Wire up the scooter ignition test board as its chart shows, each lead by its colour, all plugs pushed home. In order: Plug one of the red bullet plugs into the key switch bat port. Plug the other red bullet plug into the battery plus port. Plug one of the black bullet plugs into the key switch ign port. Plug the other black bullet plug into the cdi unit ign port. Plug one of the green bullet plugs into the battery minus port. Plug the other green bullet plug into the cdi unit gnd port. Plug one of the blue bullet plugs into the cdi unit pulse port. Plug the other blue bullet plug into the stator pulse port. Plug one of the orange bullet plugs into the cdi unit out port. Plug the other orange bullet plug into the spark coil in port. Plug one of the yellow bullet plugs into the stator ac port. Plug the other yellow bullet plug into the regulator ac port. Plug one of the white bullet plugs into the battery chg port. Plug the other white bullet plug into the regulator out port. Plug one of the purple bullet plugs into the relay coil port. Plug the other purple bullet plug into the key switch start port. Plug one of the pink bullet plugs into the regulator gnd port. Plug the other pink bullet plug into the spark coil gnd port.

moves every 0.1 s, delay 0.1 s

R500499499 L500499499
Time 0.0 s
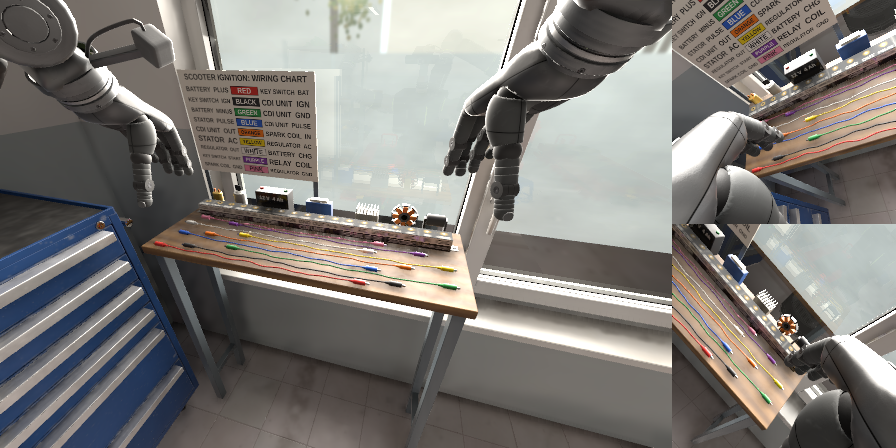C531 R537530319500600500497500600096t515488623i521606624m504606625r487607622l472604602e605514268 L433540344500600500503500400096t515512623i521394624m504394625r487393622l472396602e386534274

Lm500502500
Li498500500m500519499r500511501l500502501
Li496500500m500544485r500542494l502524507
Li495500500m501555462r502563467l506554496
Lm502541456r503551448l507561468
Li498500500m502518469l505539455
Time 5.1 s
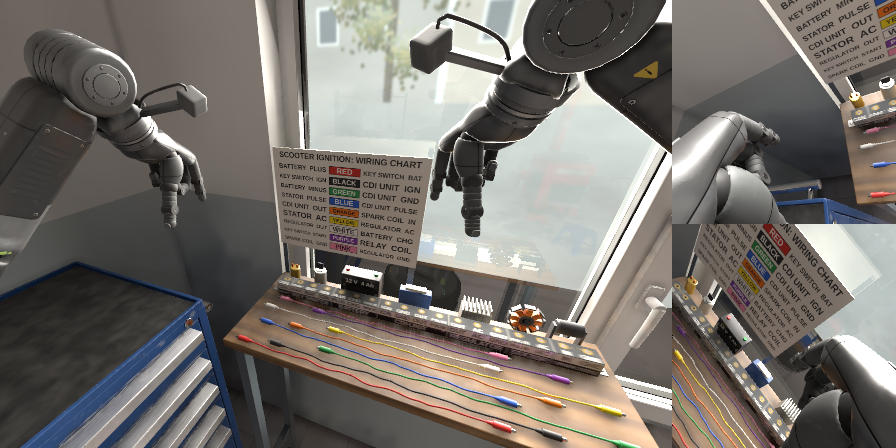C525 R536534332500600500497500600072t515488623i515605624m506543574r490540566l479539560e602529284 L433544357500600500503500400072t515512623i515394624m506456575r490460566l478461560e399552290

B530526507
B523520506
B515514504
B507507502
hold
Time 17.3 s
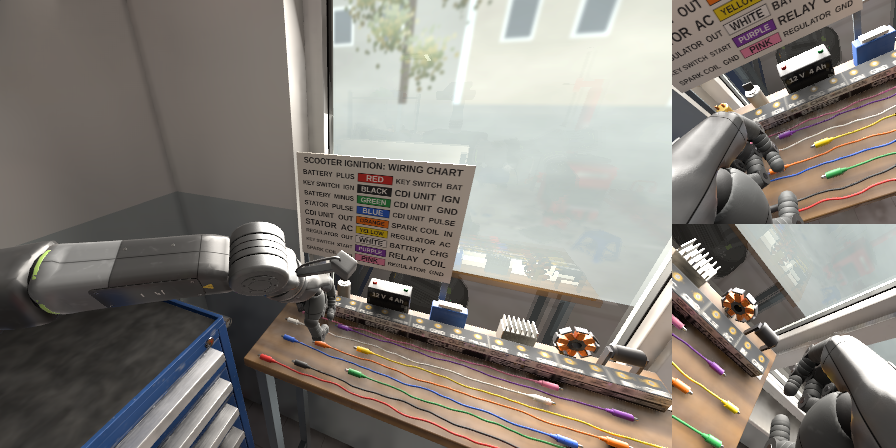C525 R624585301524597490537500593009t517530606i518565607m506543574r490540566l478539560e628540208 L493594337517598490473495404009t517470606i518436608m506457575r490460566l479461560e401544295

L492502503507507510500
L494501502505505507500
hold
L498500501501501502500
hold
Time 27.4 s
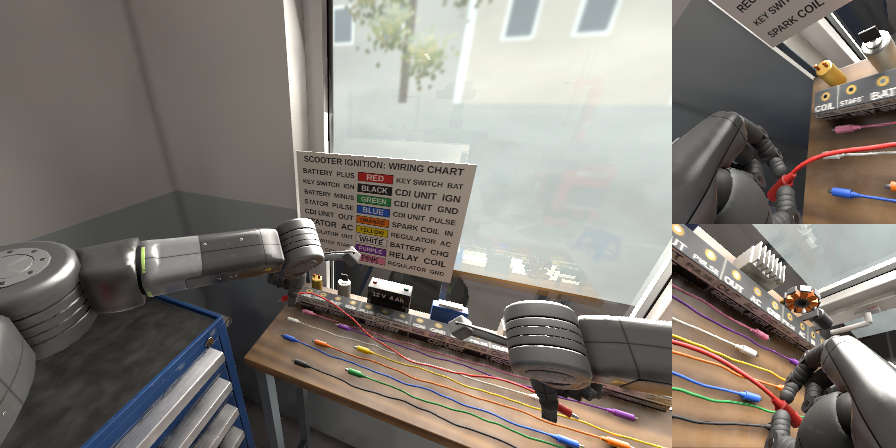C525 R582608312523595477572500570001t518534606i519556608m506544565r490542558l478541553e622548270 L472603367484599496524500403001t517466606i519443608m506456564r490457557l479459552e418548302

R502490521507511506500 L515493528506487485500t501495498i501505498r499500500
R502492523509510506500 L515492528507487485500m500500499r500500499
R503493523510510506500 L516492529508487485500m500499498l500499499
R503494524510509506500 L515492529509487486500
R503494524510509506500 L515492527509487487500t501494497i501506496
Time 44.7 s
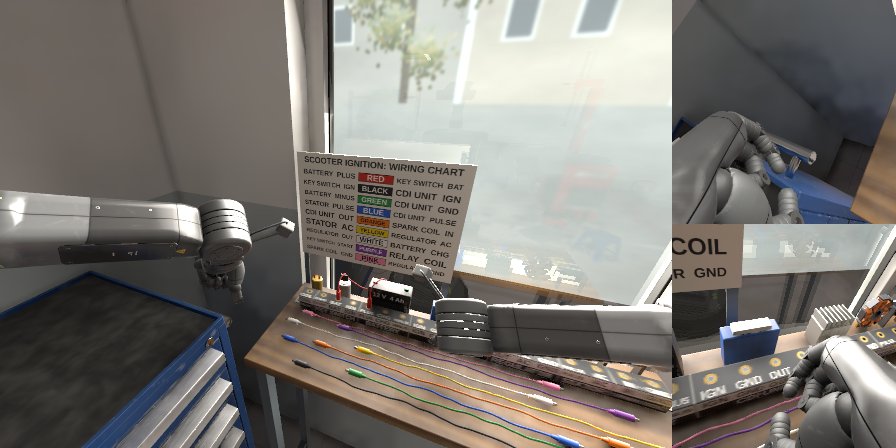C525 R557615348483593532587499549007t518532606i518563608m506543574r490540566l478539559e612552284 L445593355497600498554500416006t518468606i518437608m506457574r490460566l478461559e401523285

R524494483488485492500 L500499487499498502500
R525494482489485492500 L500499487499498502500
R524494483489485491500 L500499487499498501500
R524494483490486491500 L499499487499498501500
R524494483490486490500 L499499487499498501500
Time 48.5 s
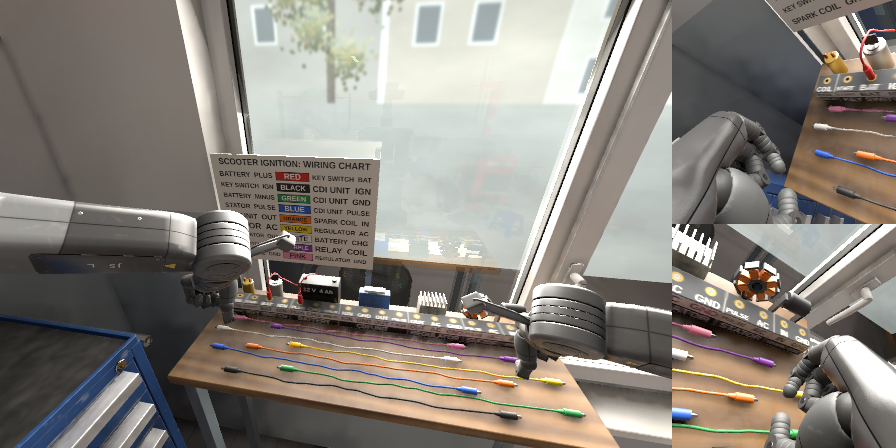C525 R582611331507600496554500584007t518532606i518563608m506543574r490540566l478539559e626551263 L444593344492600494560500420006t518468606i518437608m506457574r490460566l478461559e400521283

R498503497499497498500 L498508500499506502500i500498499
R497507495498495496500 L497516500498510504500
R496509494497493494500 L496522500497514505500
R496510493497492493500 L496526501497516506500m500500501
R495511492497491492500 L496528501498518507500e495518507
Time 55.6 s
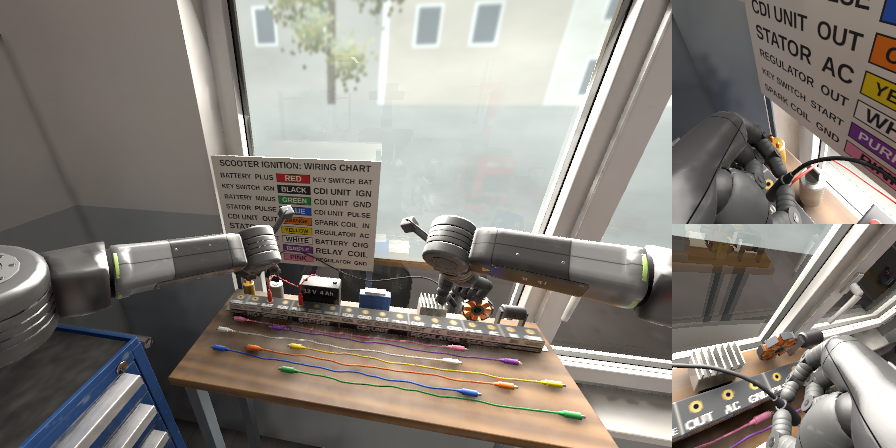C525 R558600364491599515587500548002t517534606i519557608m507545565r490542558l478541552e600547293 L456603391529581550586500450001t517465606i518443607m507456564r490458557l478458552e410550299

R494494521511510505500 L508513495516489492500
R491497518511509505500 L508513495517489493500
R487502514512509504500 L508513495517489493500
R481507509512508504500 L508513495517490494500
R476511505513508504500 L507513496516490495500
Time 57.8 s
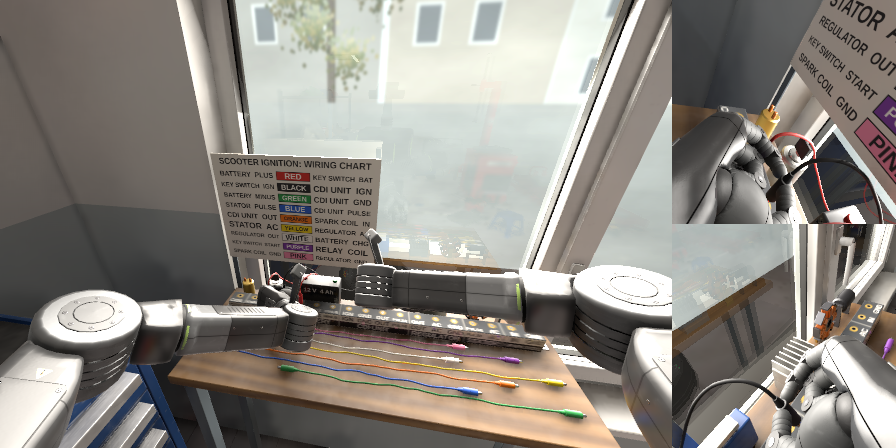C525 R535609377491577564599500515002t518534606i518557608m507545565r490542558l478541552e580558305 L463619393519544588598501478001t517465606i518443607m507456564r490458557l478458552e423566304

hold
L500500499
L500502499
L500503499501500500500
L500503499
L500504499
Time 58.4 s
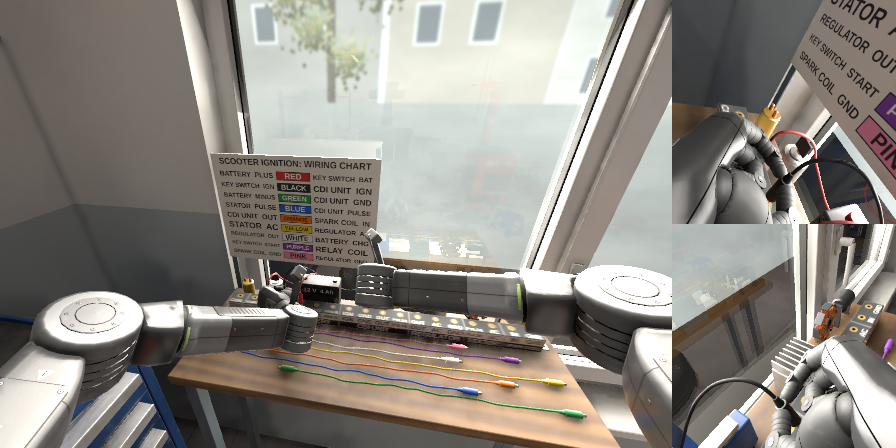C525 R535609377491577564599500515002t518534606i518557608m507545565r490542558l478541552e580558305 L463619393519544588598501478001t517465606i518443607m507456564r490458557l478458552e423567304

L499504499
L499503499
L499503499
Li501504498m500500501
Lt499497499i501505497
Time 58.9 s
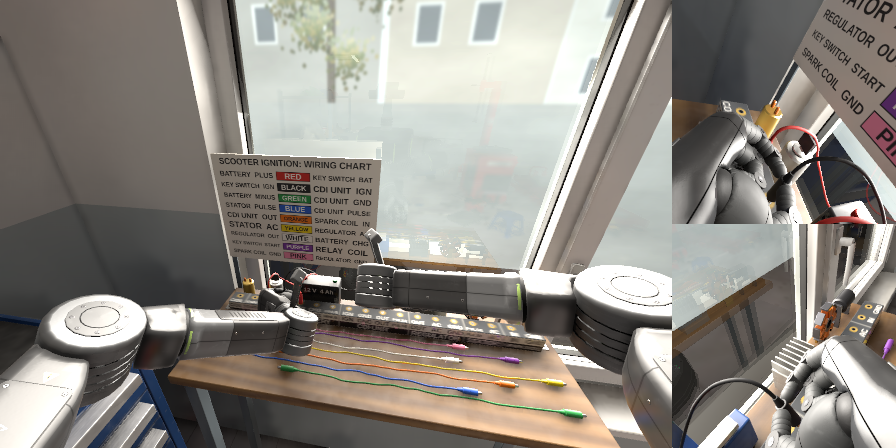C525 R535609378491577564599500515002t518534606i518557608m507545565r490542558l478541552e580558305 L463621394519543588598502478001t518465606i518443607m507456564r490458557l478458552e424569304

Lt499496499m500500499r500499499
Lt499495498i501506497l501500499
Lt499494498i501507497
Lt500489495i502511494l501500500
L500501498t501483491i503516490
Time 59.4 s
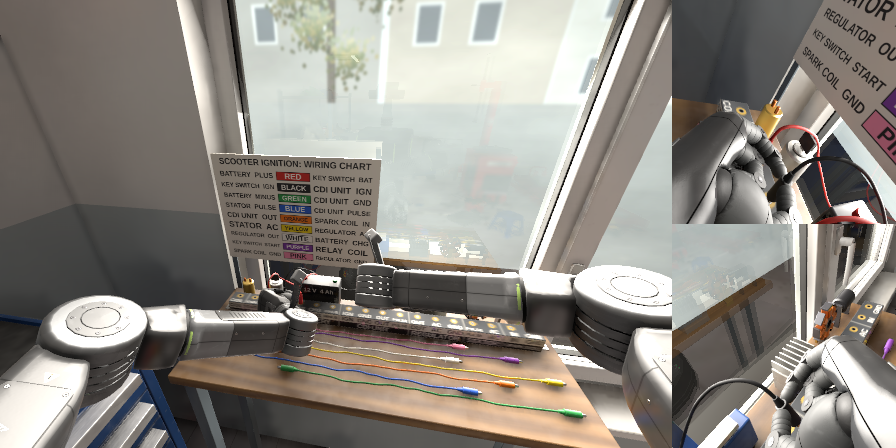C525 R535609378491577564599500515002t518534606i518557608m507545565r490542558l478541552e580558305 L463622394519543588598502478001t518465606i519443607m507456563r490457557l478458551e424569304

L501502497i504516489
Lt502482490i504517489
L501503497l500500499
L501504497m500499499r500500499
L501506497
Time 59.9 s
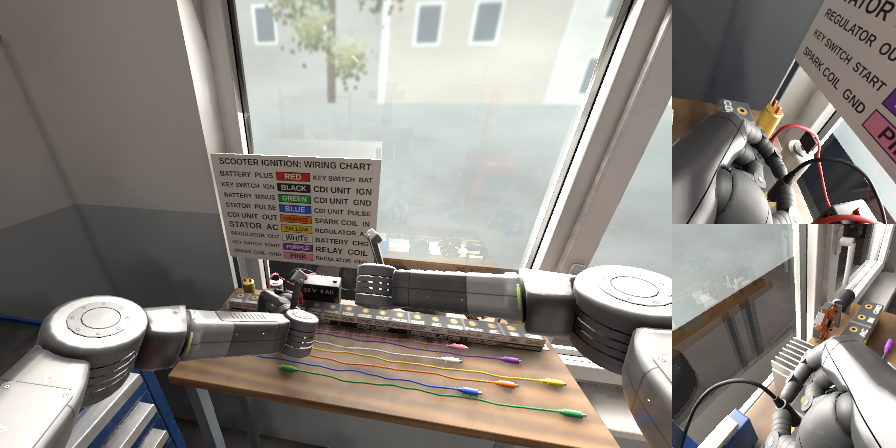C525 R535609378491577564599500515002t518534606i518557608m507545565r490542558l478541552e580558305 L463622393519543588598502478001t517465606i519443607m507456563r490457557l478458551e424569304

L502507497
L502507497
L502508497
L502508498
L503509497
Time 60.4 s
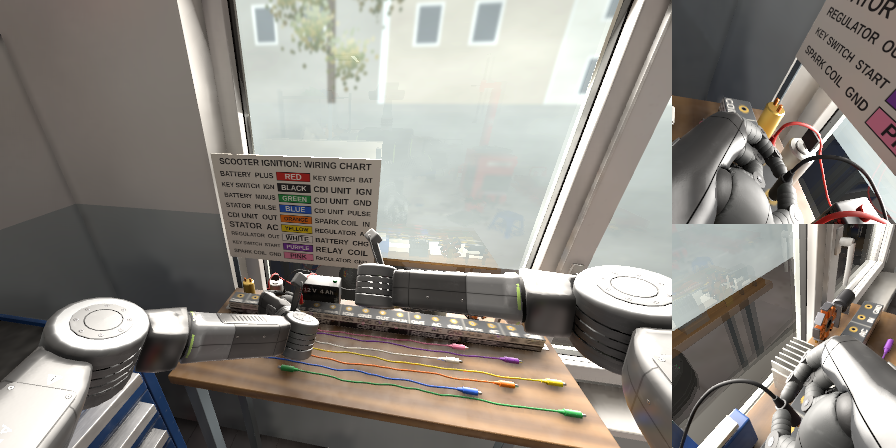C525 R535609378491577564599500515002t518534606i518557608m507545565r490542558l478541552e580558305 L463623393519543588598502478001t519464606i518443608m507455562r490457556l478458551e424570305

L503509497
L503510497t499483491i504518487
hold
hold
hold
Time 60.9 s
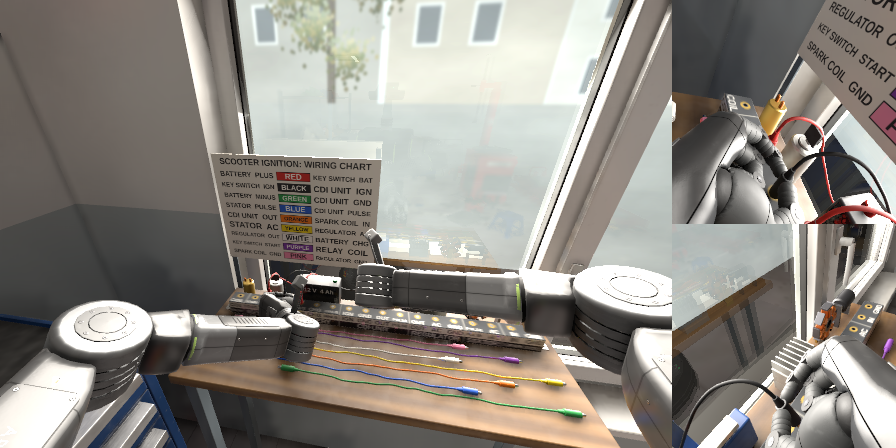C525 R535609378491577564599500515002t518534606i518557608m507545565r490542558l478541552e580558305 L463624393519543588598502478000t520464606i519442608m507455562r490457556l478458551e425571305

L502505497t498488493i503515490
R500499499 L502504497t499496498i501506497
L501503498t500501500i500499500
Rt501504499i501496498 L500501497500500500500t500502500
L499498494t500503501i500498500
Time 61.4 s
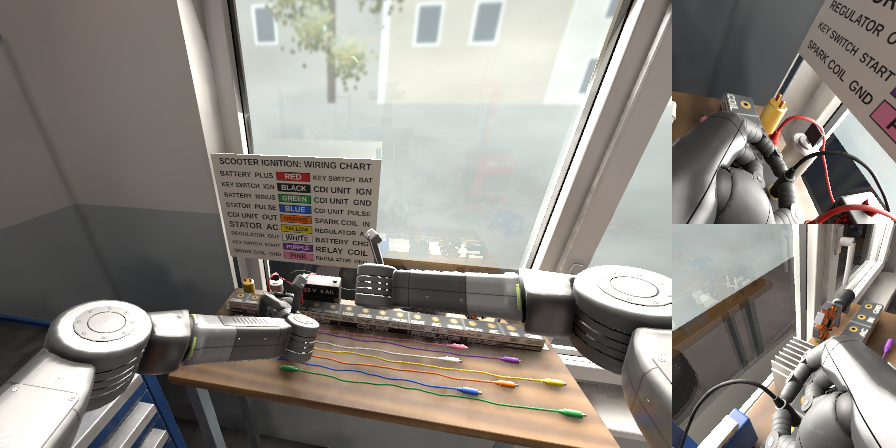C525 R535609378491577564599500515002t518534606i518557608m507545565r490542558l478541552e580558305 L463625393519543588598502478001t520464606i519441608m507455562r490457556l478458551e425570304

L498494490t500503502i500498500
L496491484t500502500i500498500
L493490480499501500500i499498500m500501503r500501502l500501502
L491489480496503501500t498500499m500502507r500501504l500501503
L488490483492506502500t498501500m500502507r500503505l501502506
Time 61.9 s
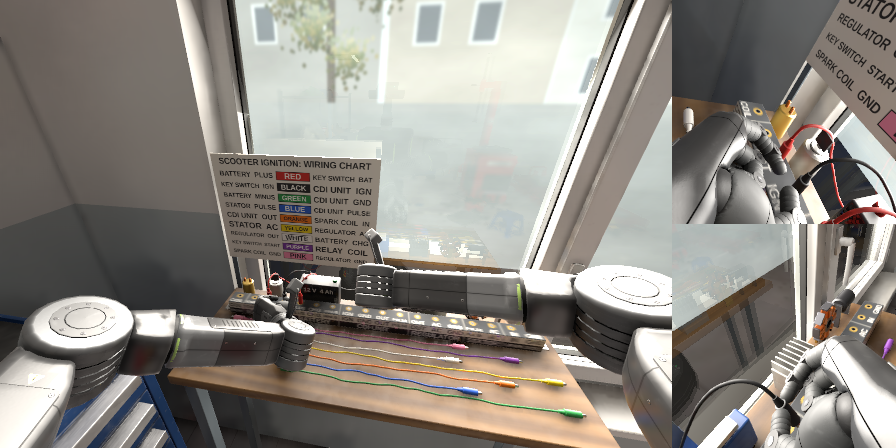C525 R535609377491577564599500515001t518535607i519557608m507545565r490542558l478541552e580558305 L461622385520545587597502477005t520467606i518438608m507456566r490458558l478459552e418566303

L486490487488508503500i500500499m500501507r500501506l500500504
R499499499 L484490490486510504500m500500505r500500504l500500502
R494499499502501501500 L483490491484512505500r500499503l500500502
R488499498505503501500 L483491491484512506500r500500502
R477499496509506500500e474501508 L483490491485512507500m500500501r500500502
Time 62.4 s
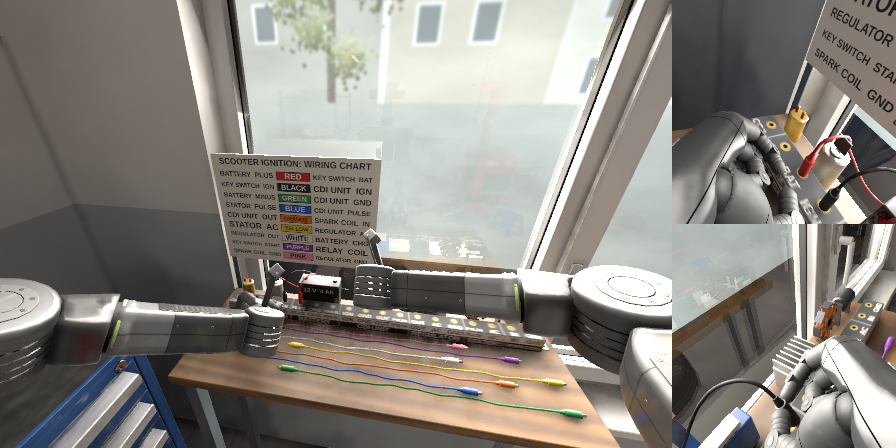C525 R533609378491575566599500513001t518535607i519557608m507545565r490542558l478541552e578558306 L454618380529566569592501460006t518468606i518438608m507457573r490459564l478460557e404555297

R467500496512508500500e460495510 L483490491485512507500l501500501
R460501498515509500500e447492510 L483490491485511508500r500500501l501500501
R457503500517510499500e439502508 L483490492485511508500
R458507505518509499500e439514504 L484490492486512509500l500501501
R462511509516509499500e442530500 L484490492486512510500
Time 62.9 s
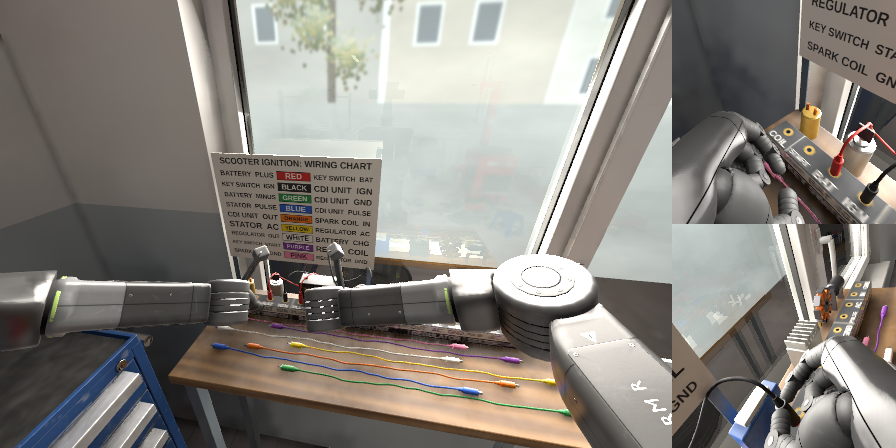C525 R515610378503555583600498498001t518535607i519557608m507545565r490542558l478541552e553559310 L445614375531585544581501442006t518468606i518438608m507457574r490459566l479461559e396545291

R473513512513507499500e455535496 L484490491487512511500
R484515511508504499500t500504498i501495498l501500500e469534495 L485491491487511511500
R494514511504502499500t500505497i501494497m500500499r500501499e484528494 L485489492488511511500
R500514509t500506497m500500498l500500499e491524496 L486489492488512512500
R503511507t500505497e496517497 L485490492489512512500e495497495
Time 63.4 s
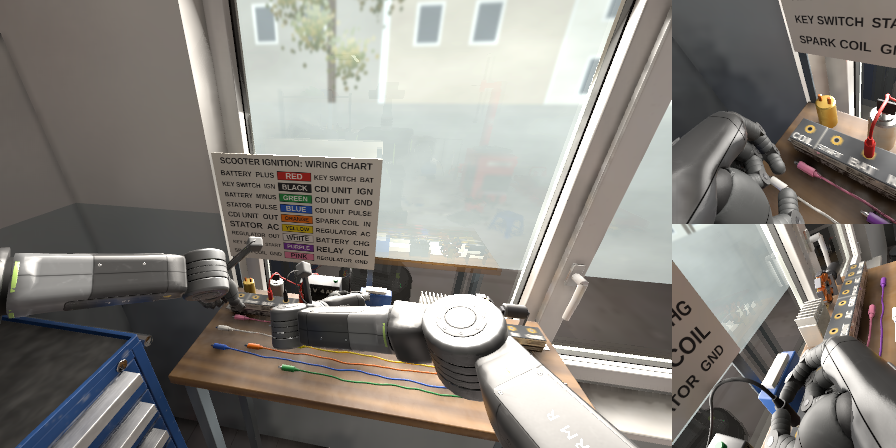C525 R507616385510544589599497490001t518535606i519557608m507545564r490543557l478541552e539574308 L437610370520596519568501427006t518468606i518438608m507457574r490460566l478461559e394538287

R503507504t500504498i501496498e499512498 L486491492490511512500e496499497
Rm500500501l501500500 L489493493492508509500
Ri500496498r500499501l501500501 L494495495495505507500
L498497497
L500498499499501501500
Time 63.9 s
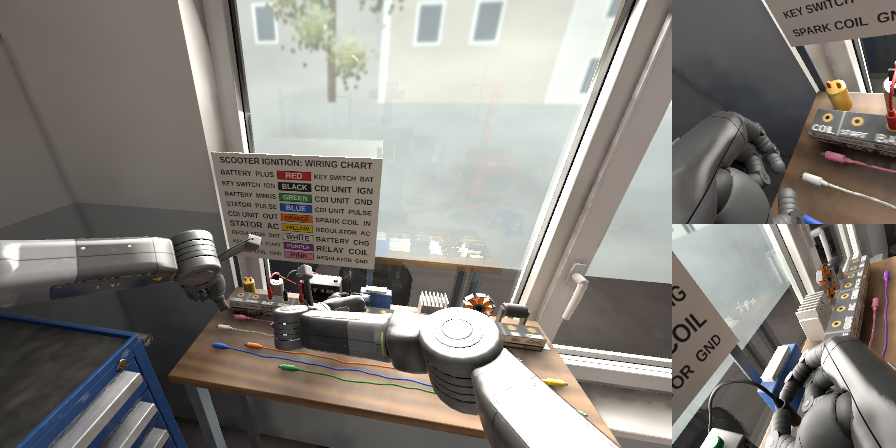C525 R507618386510544589599497490001t518535606i518557608m507545564r490542557l478541552e539576307 L432608367507600506558500419006t518468606i518438608m507457574r490460566l478461559e393536285

hold
hold
hold
hold
L502499498
L503499498
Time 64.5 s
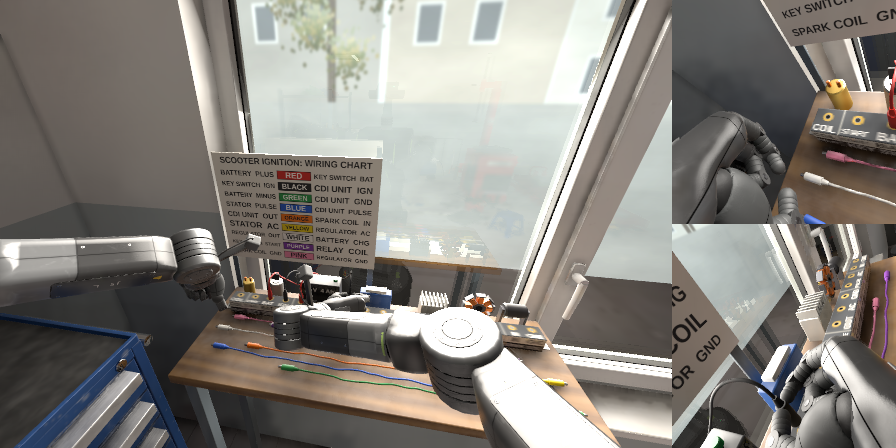C525 R507618386510544589599497490001t518535606i518557608m507545564r490542558l478541552e539576307 L431608367508600505558500419006t518468606i518438608m507457574r490460566l478461559e393537285

R502499499 L503498499
hold
hold
hold
R501500499
R501502499
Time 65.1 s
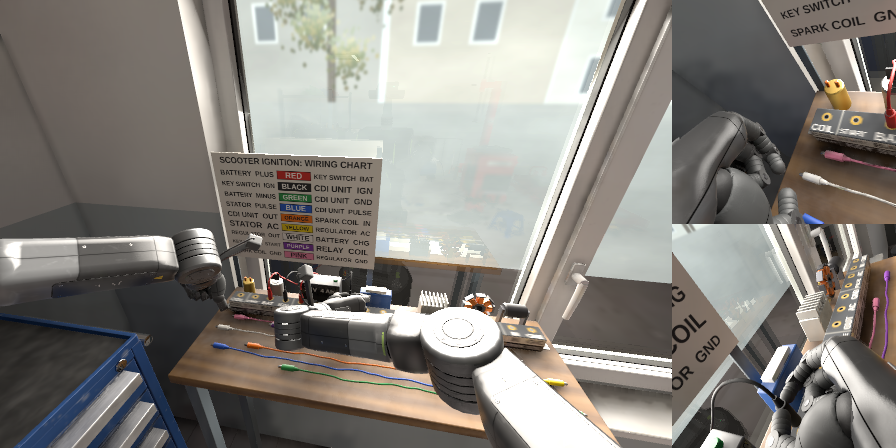C525 R507618386510544589599497490001t518535606i518557608m507545564r490542558l478541552e539576307 L432608367508600505558500419006t518468606i518438608m507457574r490460566l478461559e393536286

R500503499501500499500
R500504499
R500504499
R501504499
R501503499
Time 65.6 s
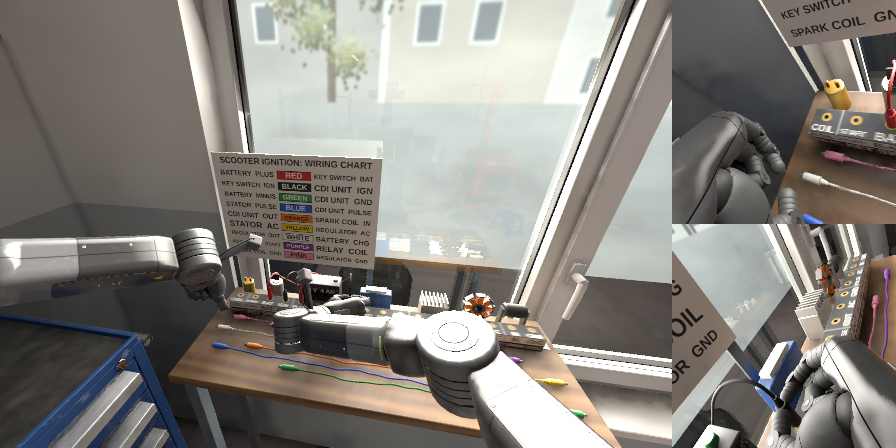C525 R507620386511543589599496490001t518535606i518557608m507545564r490542558l478541552e538578307 L432608367508600505558500419006t518468606i518438608m507457574r490460566l478461559e393536286

R501503498
Ri501495497
Rt499505498i501494497r500501499l500500499
Rt499506497i501494496m500500499
R501501499t499507497i501493496
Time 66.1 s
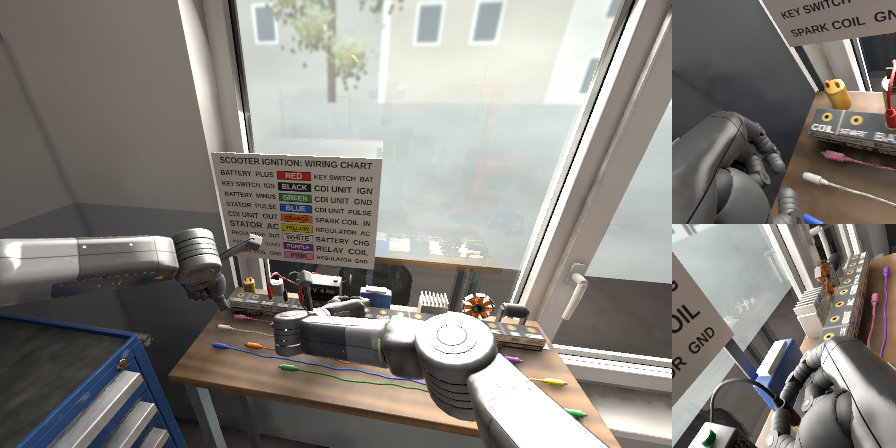C525 R507621386511543590599496490001t518535606i518557608m507545564r490542558l478541552e538578307 L432608367508600505558500419006t518468606i518438608m507457574r490460566l478461559e393537286

Ri502492496r500500499
Rt500513494i502488493
R501501498t501518490i504483489
R501501497t501519489
Rt502520488
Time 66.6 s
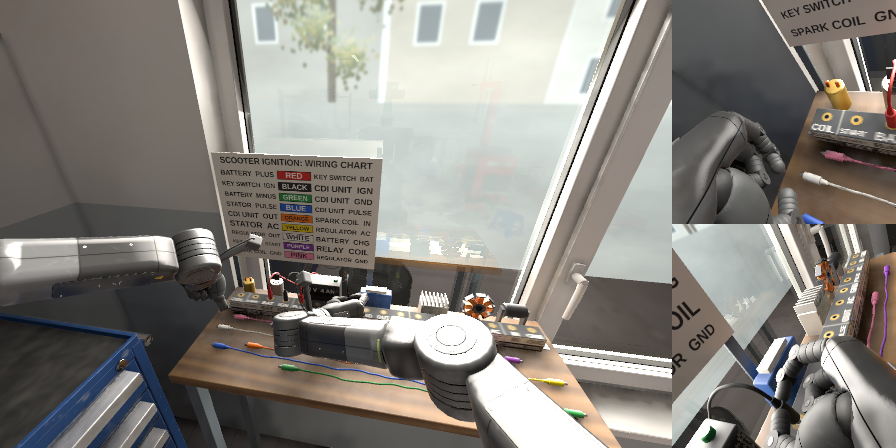C525 R507622386510543590599496491000t518535607i524554608m507545563r490543556l478541551e537579306 L432608367508600505558500419006t518468606i518438608m507457574r490460566l478461559e394537286

R501502497i503483488l500501500
R500504497m500500499
R499505497
R499506497499499500500
R499506497
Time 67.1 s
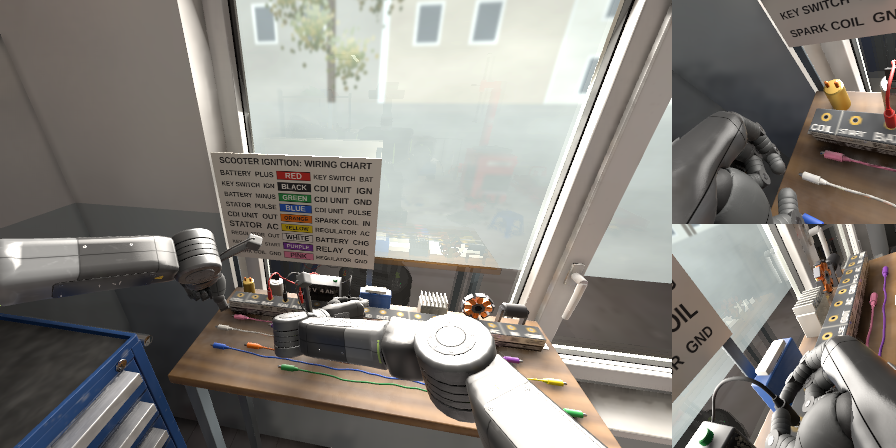C525 R507622386511543590599496490000t518535607i518556609m507545563r490543556l478542551e537579307 L432608367508600505558500419006t518468606i518438608m507457574r490460566l478461559e393537286

R499507497
R498508497
R498509498
R498509498
R498509497t499518489i504481486
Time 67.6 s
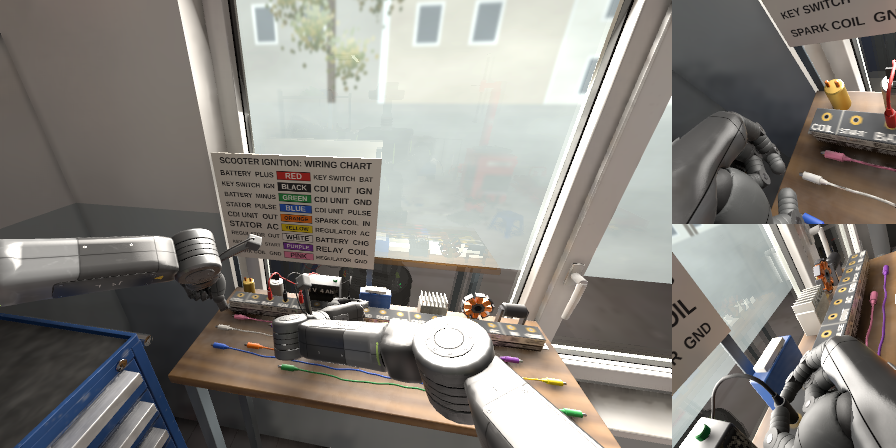C525 R507623386510543590599495491000t520536606i518557609m507545563r490543556l478542551e537580307 L432608367508600505558500419006t518468606i518438608m507457574r490460566l478461559e393537286

R498508497
hold
hold
Rt499513493i503485490 L503499498500501501500t499503500i499497500
R499504498t500505498i501494497 L505500497499502502500
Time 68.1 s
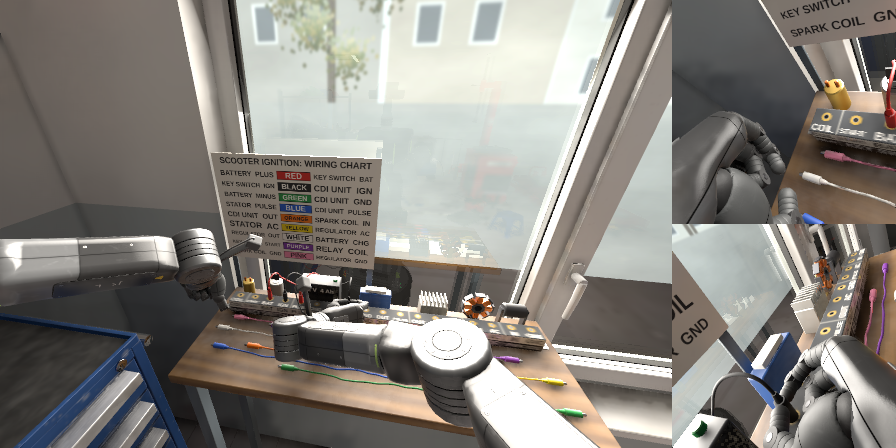C525 R506624386511543590599495491000t520536606i519557609m507545563r490543556l478542551e536580306 L432608367508600505558500419006t518468606i518438608m507457574r490460566l478461559e393537286

R499502498500500500500t500499500i501500500 L509501495499504503500i500498500
R500500497t500498500i500501500 L512502494499505503500
R500497494t500497501i500502500 L514502493498505503500
R501494490t500499500i500499500 L515502492498506503500
R502492483t500497500i500502499 L516501492498506504500
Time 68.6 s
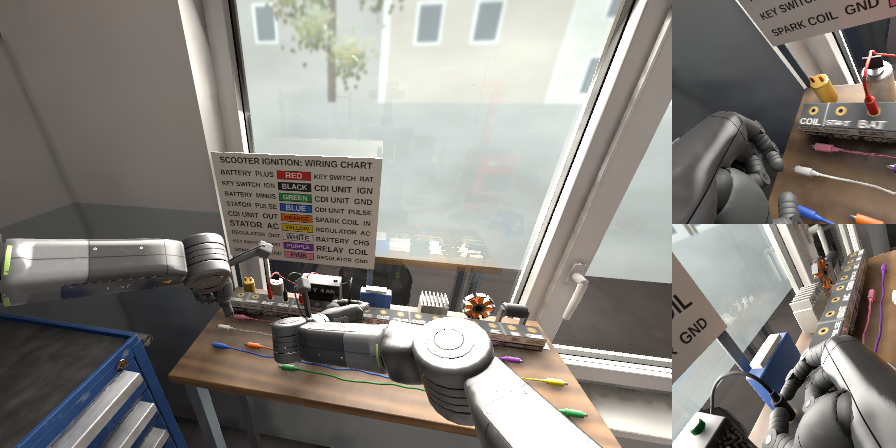C526 R506623383510543590599495491003t520534606i519560610m507545563r490543556l478542551e538579306 L437609364503600502551500414010t517471606i518435608m507457574r490460566l478461559e396536287

R504491478499499501500t499495501i499506499m500499504r500499502l501498502 L516501492498506504500
R512491476496496501500t498496501i499506499m500498507r500498506l500499503e529483506 L516502492498506504500
R523492477493493500500t498498500i499503499m500499509r500499505l501498505e537471508 L516503492499506504500
R534493477489490500500r500499503l500499504e546458507 L515503492499506504500
R541494477486488500500t499499500m500501504r500500502e555456502 L515503492498506504500
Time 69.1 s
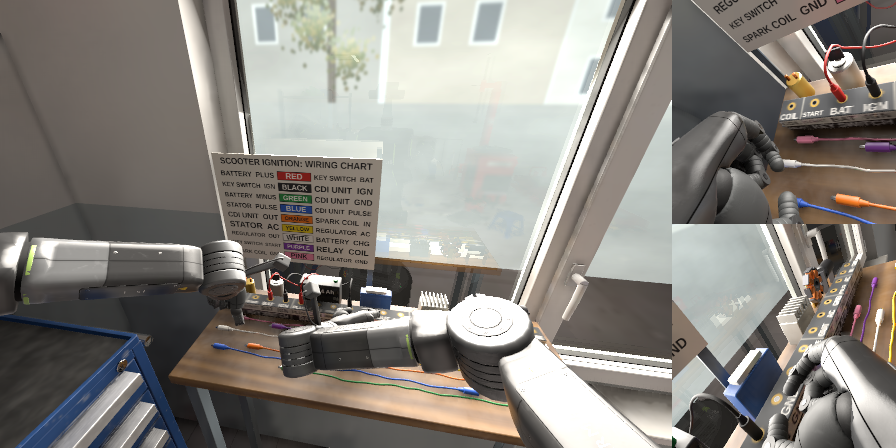C525 R512621374504549587600495498009t519530607i518565608m507543571r490541561l478540555e549573309 L444611361496600500543501410010t517471606i518435608m507457574r490460566l478461559e399535289

R545494478484487499500t499499500m500501502r500500502l500500502e561463495 L515502492498506504500
R547495478484486498500m500500502r500500502e562470489 L515502492499506504500
R546495478484486497500r500500502l501500502 L516503492499506504500
R545495478485487497500r500500502 L515503492499506504500
R544494478485487496500e557484474 L515502492499506504500
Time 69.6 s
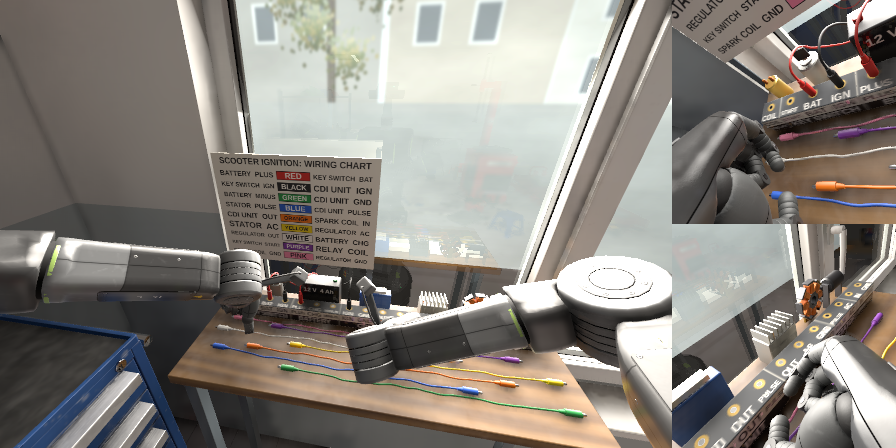C525 R532619362487570570597495523010t518529606i518565608m507543574r490541564l479540558e577555306 L450613357489599498533501406010t517471606i518435608m507457574r490460566l478461559e403534292

R544494478485486495500r500499501e556486469 L514502492499506504500
R543494478486486495500e553487465 L514502492499506504500
R544495478486486494500 L515503492499506504500
R544495478486487493500 L514504492500506504500
R543494479486487493500 L513504493500506504500
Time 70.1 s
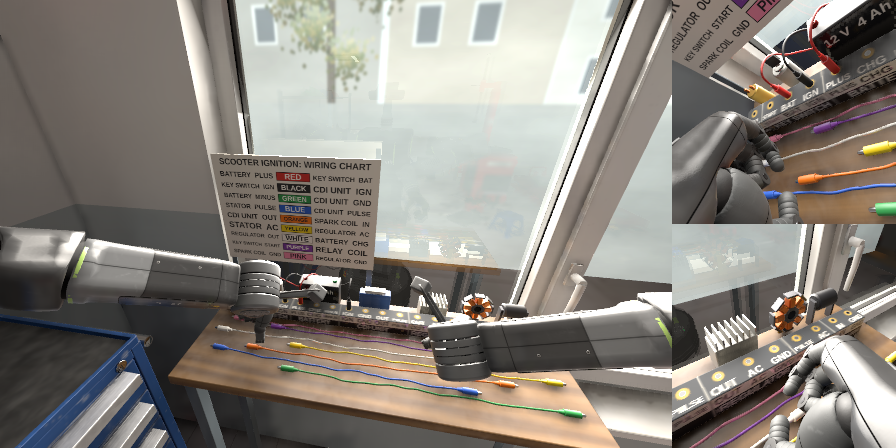C525 R554618351480586547589496546010t518529606i518565608m507543574r490540566l479540559e604548290 L457615354482598498523502403010t517471606i518435608m507457574r490460566l478461559e408534294

R543494479487486492500e540503454 L510504494500506504500
R542495479488486491500e535509455 L509505494499506504500
R539498480488486490500e528515460 L508506495499506504500
R534499483488486490500e521512466 L508506495500506504500
R529504485489486489500 L507508496500506504500
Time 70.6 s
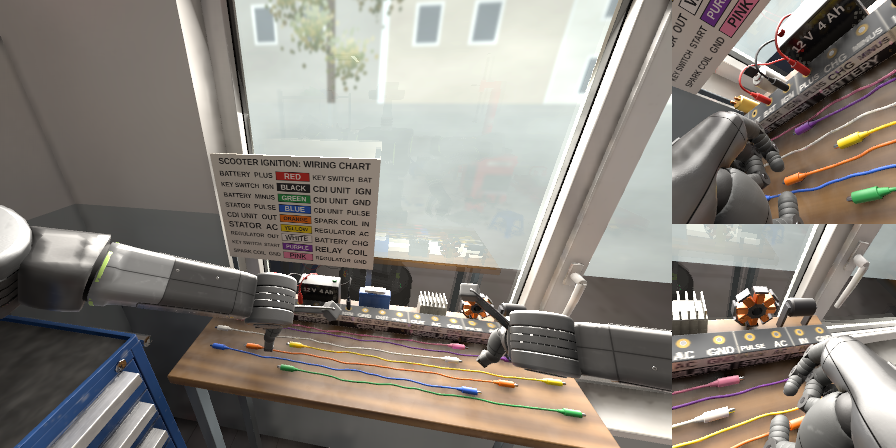C525 R575616340485596522575496566010t518529606i518565608m507543574r490540566l479540559e623549268 L462617352475597499512502401010t517471606i518435608m507457574r490460566l478461559e413534297

R524506488490486488500 L506507496500506504500
R521508489490486488500 L506507495500506504500
R521508489491487488500 L506507495500506504500
R522508488492487487500e508512486 L507507495500506504500
R522508488492486487500e507513485 L507507495501506504500
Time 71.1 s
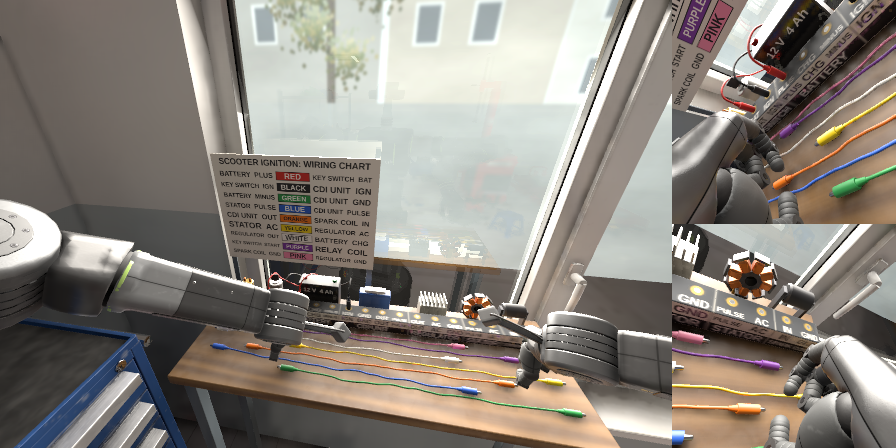C525 R588620333501600504556496583010t518529606i518565608m507543574r490540566l479540559e628553258 L466621350468595502502503400010t517471606i518435608m507457574r490460566l478461559e417535298

R522508488492486486500 L507507495501506504500
R521508489493486486500 L507506496501506504500
R521508488494486486500 L507507496500506504500
R521509488495487486500 L506507495500506504500
R520508488496487486500 L506507495501506504500
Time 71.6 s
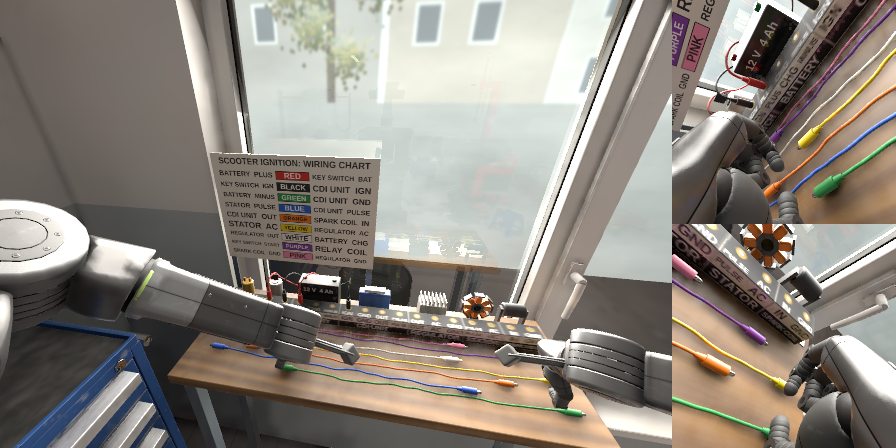C525 R601625327528596494531497595010t518529606i518565608m507543574r490540566l479540559e631558249 L469625348461592507490503401010t517471606i518435608m507457574r490460566l478461559e423536301

R518507490497488487500 L506506496501505504500e506508504
R514505492498491490500 L505505497501504503500e502511504
R509503494499494493500e502506490 L503502498e499510504
R504501496499497496500 L500501498
R501500498 L500500498500501500500
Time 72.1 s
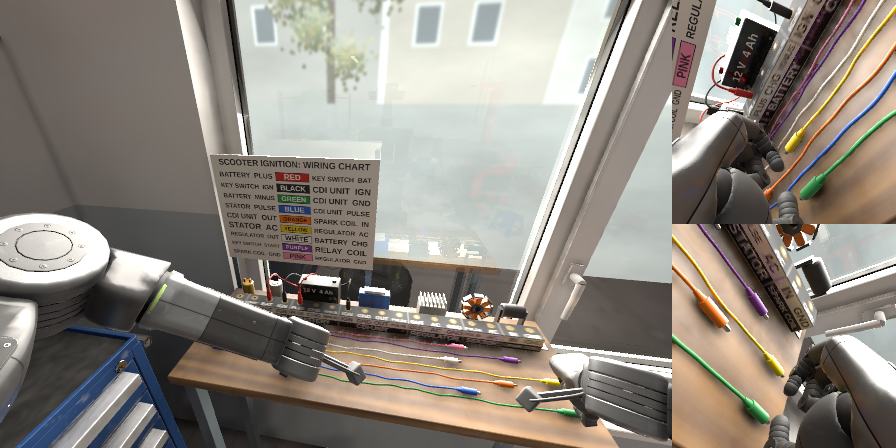C525 R608628324543590496517496598010t518529606i518565608m507543574r490540566l479540559e632560245 L472628347457590510484504401010t517471606i518435608m507457574r490460566l478461559e424540302

hold
hold
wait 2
L498499500
R498499499 L497499500
R497499499
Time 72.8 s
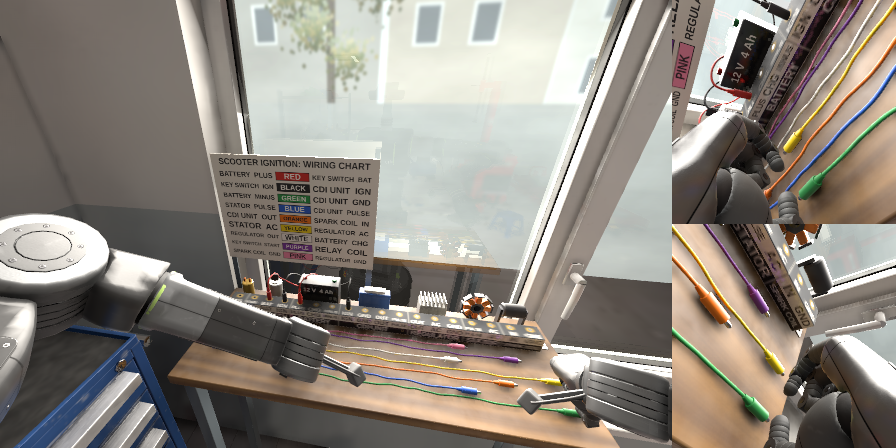C525 R608628324543590496517497599010t518529606i518565608m507543574r490540566l479540559e633561244 L472628347457590511483504402010t517471606i518435608m507457574r490460566l478461559e423540302

L498499499
hold
hold
R499502500 L499503499
R500506500 L499507500
R500511500 L498513500
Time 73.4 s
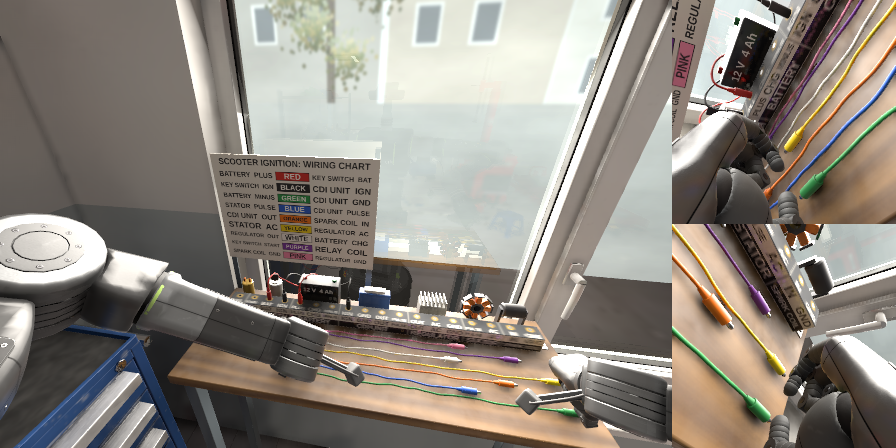C525 R608629324543590495517497599010t518529606i518565608m507543574r490540566l479540559e632561245 L471629347457590511483504402010t517471606i518435608m507457574r490460566l478461559e423541302

R499513501 L498515499500499500500
R499514500 L499516498
R499513500t500503500i500497500 L499514498t500497500i500503500e499515503
R500510499t500505500i501495500 L499511498t500495500i500505500e496514502
R499508499i501495500 L498509498e499512502
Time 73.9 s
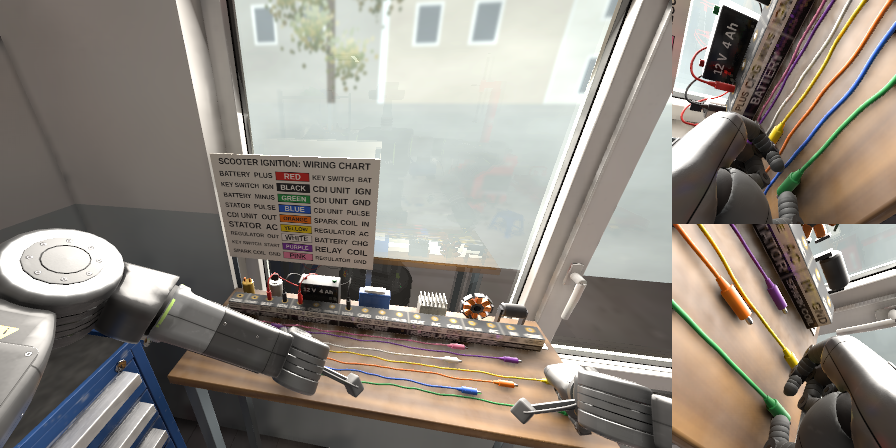C525 R608636324543590495517497598009t518530606i518564608m507543574r490540566l479540559e632561248 L471635347457590510484503401009t517471606i518436608m507457574r490460566l478461559e424546304

R499504499i501495500 L499505499i500505500e501505501
R499502499i500495500e500503500 L499503499t500498500i500505500e500502500
Rt500501500i500495500 L500502499e500500500
R500502498500500499500t500499499i500499499 L499503500t500502500i500501500
R500502498t501502498i501497498m500500498r500500499l500500499 Lt501499499i501502499r500500499
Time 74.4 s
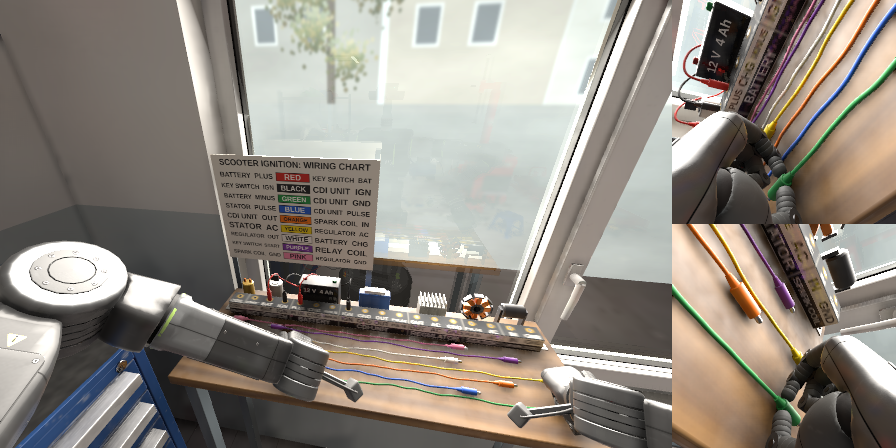C525 R608638325543590496517496599002t517534606i518558608m507543574r490540566l479540559e632563249 L471638348457590511484504401001t517466606i518442608m507457574r490460566l478461559e424549304

Rt501505497i501495497m500500497r500500497l500500497 Lt501496497i501505497m500500497r500500497l501499498
Rt501506498m500500497 L500502499t501493497i501507497
Rt501506498i501493498m500500497r500500497 Lm500500497r500500497l501499497
Rm500500497r500500497l501501498 Lm500500497r500500497
Rm500500497l501501498 Lt501493497i501507497m500500497l500500498
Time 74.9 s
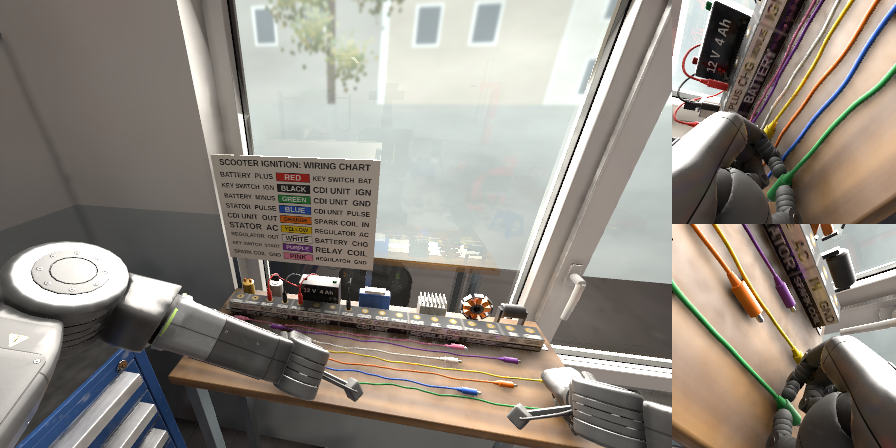C525 R608638325544590496517496598001t517535605i519558607m507543571r490540563l479540556e632563249 L471638348457590511484504401001t517466605i519443607m507457571r490459563l479460557e424549305

Rt501507497i501492497m500500497r500500497l500501498 Lm500500497r500500497l500500498
Lm500500497l500500498
Rm500500497r500501497l500500498
R499499499 L500500499i501508497m500500497r500499497l500499498
R499496498m500500497l500501498 L501495499
R498490499m500501498r499501499 L502487499
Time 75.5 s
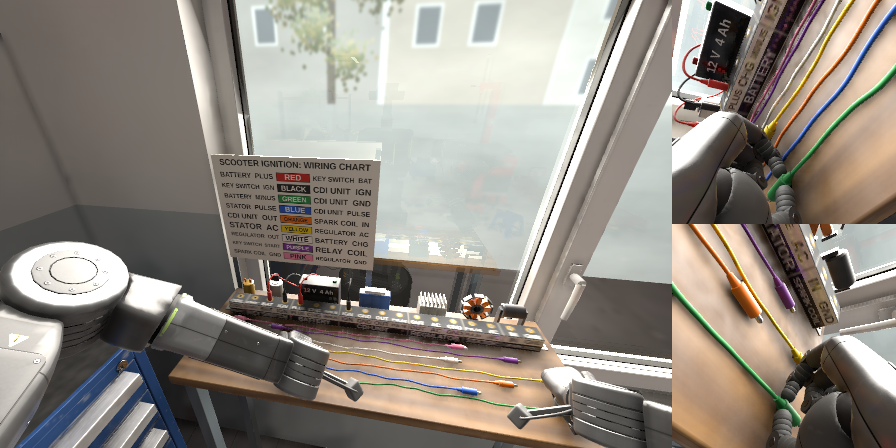C525 R608638325544590496517496599001t517534606i518557608m507543565r491541557l479541552e632563249 L471638348457590510484504401001t517465606i518443607m507457565r490459558l478459553e424549304

R497482499t501506497i501494496 L503476499i501507497m500499498r500499499l500499498
R495477500t501504499i501496498m500501499r499501499l500500499 L503469500500498499500t501496499i501504498
R495474500500501500500t501503499i501497498m500501500r500501500 L503466502499495498500t501497499m500499500r499499500l500500499
R494474502500503501500m500500501l500500501 L503468506499490497500l501500501
R493475505500506502500t500503498 L503468509498485496500m500500502
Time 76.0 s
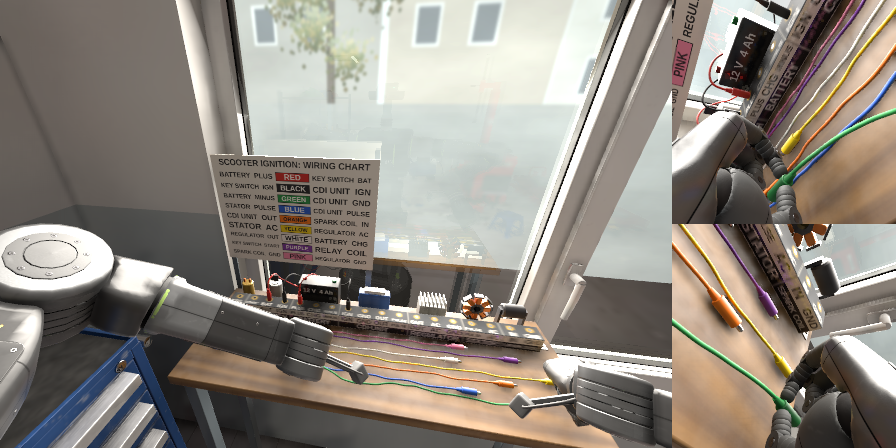C525 R607629325544590496518496598002t518534606i519557608m507545563r490542557l478542551e632561247 L473626348458591508488503401001t518466606i519443608m507456563r490458557l478459551e423541303

R492476508500509503500r500500501 L503469512498482495500r500500501
R491477510500512504500 L502469513499481495500
R490476511500514504500 L502470513500481494500
R489476511500514504500 L502471513500481493500
R489476510501514504500 L503475515501482492500
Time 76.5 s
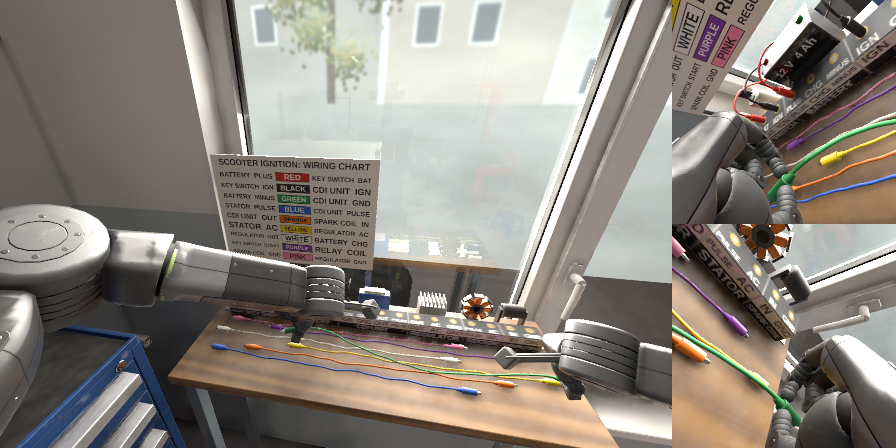C525 R602618329537592488536498593001t518534606i519557608m507544564r490542558l478542552e629557256 L475611354467594494520501402001t518466606i519443608m507456565r490458558l479458552e427537302

R490477510501514504500 L504481517503483490500
R491478511501514504500e490487521 L504486520505485488500e504502501
R491478512501514504500 L504490522506486487500
R491481513503513505500 L504492523507487486500
R492485514504512506500 L505492522508487486500
